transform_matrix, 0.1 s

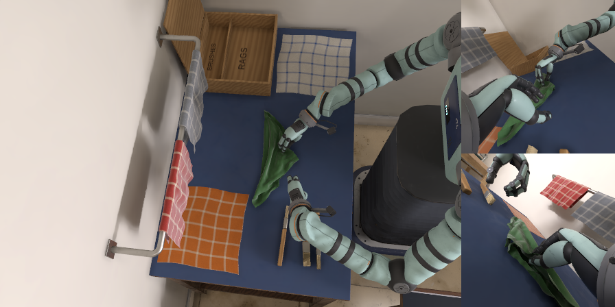R 529 -12 20, 34 37 -86, 68 53 50, 0, tips 13 35 105, 17 43 106, 5 39 106. L 470 138 71, -15 -40 -91, -55 80 -26, 28, tips 13 -18 105, 18 -59 105, 3 -60 105. Base. Camera 519 560 1364, 13 -37 -92, -99 -12 -9
right matrix: -0.644 0.683 0.345 0.529 0.762 0.534 0.366 -0.012 0.065 0.499 -0.864 0.020; gripper: 0.000; thumb: 0.013 0.035 0.105; index: 0.017 0.043 0.106; middle: 0.005 0.039 0.106
left matrix: -0.823 -0.549 -0.146 0.470 -0.460 0.795 -0.395 0.138 0.333 -0.258 -0.907 0.071; gripper: 0.028; thumb: 0.013 -0.018 0.105; index: 0.018 -0.059 0.105; middle: 0.003 -0.060 0.105
base: 0.000 0.000 0.000

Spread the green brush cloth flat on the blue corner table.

right matrix: -0.644 0.682 0.345 0.530 0.762 0.534 0.366 -0.012 0.065 0.499 -0.864 0.025; thumb: 0.014 0.053 0.098; index: 0.017 0.032 0.101; middle: 0.004 0.034 0.103
left gripper: 0.029; thumb: 0.013 -0.018 0.104; index: 0.018 -0.060 0.105
